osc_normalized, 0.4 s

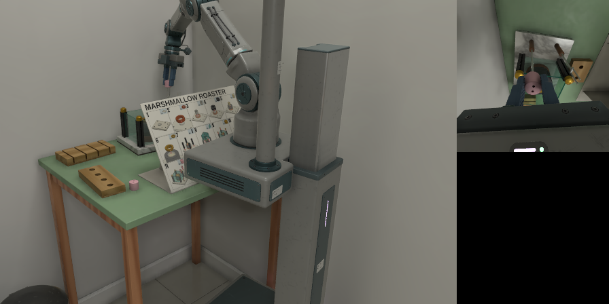R 646 -180 236, 0 21 -98, -100 0 0, 26. Base. Camera -640 1029 617, 57 -73 -37, -78 -62 2

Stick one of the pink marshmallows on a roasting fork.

[-0.001, -0.001, -0.041, 0.000, 0.000, 0.000, 0.56, 0.000, 0.000, 0.000]
